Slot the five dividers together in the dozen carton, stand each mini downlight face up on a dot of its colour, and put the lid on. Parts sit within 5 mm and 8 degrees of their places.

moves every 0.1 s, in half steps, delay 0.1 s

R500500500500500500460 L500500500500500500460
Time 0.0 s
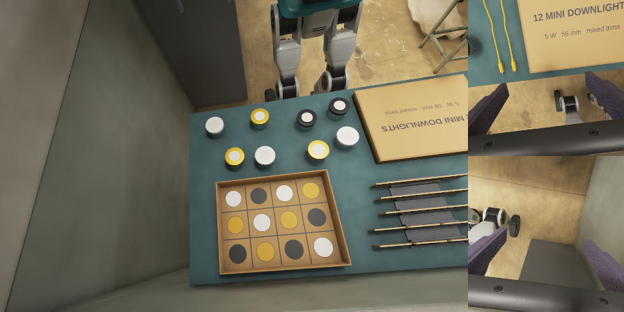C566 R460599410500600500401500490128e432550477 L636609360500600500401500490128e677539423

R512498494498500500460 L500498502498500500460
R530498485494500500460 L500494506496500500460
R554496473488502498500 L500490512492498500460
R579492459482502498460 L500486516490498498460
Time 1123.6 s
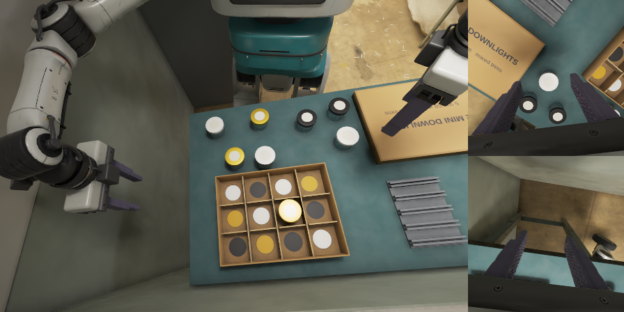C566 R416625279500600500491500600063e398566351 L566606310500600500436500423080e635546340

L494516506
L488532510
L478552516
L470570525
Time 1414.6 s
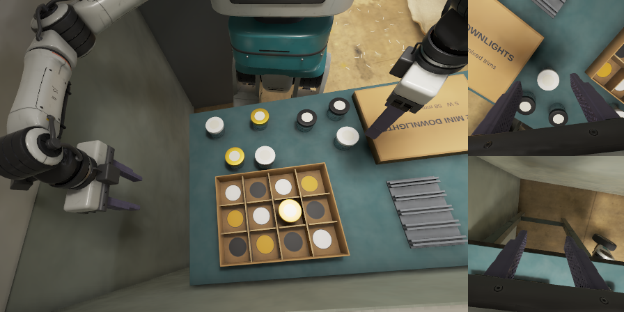C566 R416625279500600500491500600063e398566352 L562617314500600500436500423080e633547337

L470586525e473506464
L478574518
L488556510
L496538506
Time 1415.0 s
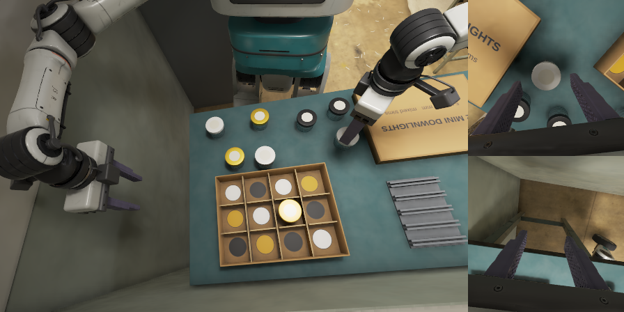C566 R416625279500600500491500600063e398566351 L556635319501600500436500423080e627549329

L498520502
hold
hold
hold
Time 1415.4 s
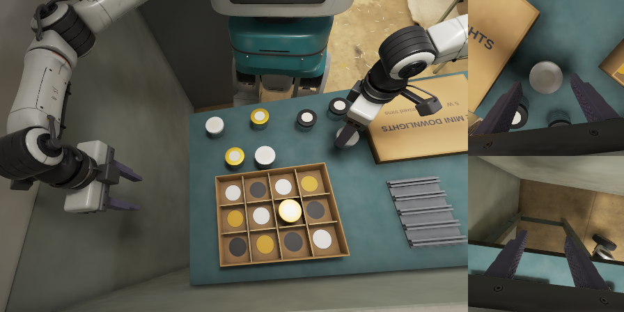C566 R416625279500600500491500600063e398566351 L555641320500600500436500423080e626551327

L506484494
L510466490
L518446486
L524430482
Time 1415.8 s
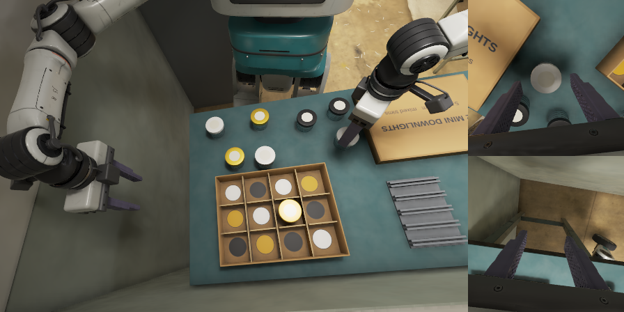C566 R416625279500600500491500600063e398566352 L556636319500600500436500423080e628551329

L530414475e523484538
L532406473e519482534
L528412476e514486526
L526426480e508490518
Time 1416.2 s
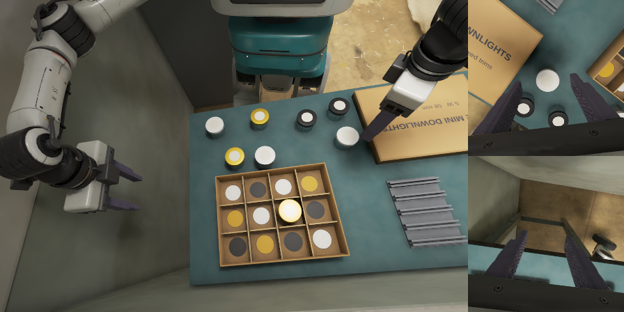C566 R416625279500600500491500600063e398566352 L563617313499600500436499423080e634548337

L520446484e502490510
L512464490
L506482496
L502494498
